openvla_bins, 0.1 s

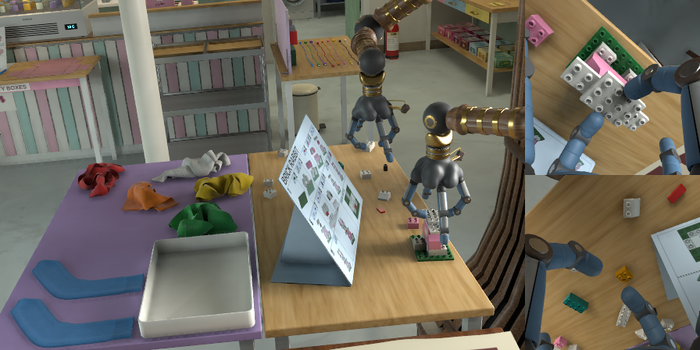R 358 -89 1971, 8 91 40, -98 15 -15, 38, tips 0 -29 162, 146 0 158, 0 29 163, -146 0 157. L 465 113 1641, 8 91 41, 100 -5 -8, 41, tips 0 31 163, 126 0 173, 0 -29 162, -117 0 177. Base. Camera 909, -8 -91 -41

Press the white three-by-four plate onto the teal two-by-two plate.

128 128 128 128 128 128 50 128 128 128 128 128 128 128 128 128 128 128 128 128 128 128 128 128 128 33 128 128 128 128 128 128 128 128 128 128 128 128 128 128 128
